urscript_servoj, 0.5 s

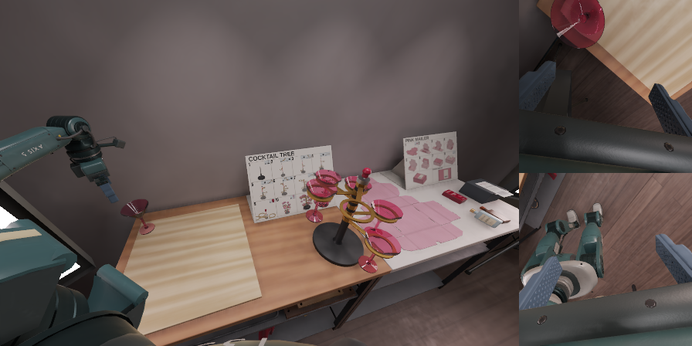R joints 145 72 -96 139 -43 106 -107, 215 -250 472, 0 0 -100, 0 -100 0, 110. L joints 100 98 -95 77 -92 94 -42, 296 669 296, 1 0 -100, -35 -94 0, 110. Torso joints 495. Base. Head 25 34. Camera 109 37 661, 75 35 -56, 43 -90 0
servoj([2.5296, 1.2540, -1.6824, 2.4197, -0.7537, 1.8512, -1.8714]) # right
rq_move(0) # right
servoj([1.7380, 1.7190, -1.6608, 1.3372, -1.6118, 1.6332, -0.7378]) # left
rq_move(1) # left
set_torso([0.495])
set_base([0.000, 0.000, 0.0000])
set_head([0.4398, 0.5999])

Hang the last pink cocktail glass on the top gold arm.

servoj([1.5464, 1.4805, -1.8289, 0.9573, -1.4066, 1.3350, -0.8977]) # left
set_base([0.000, 0.000, -0.0001])
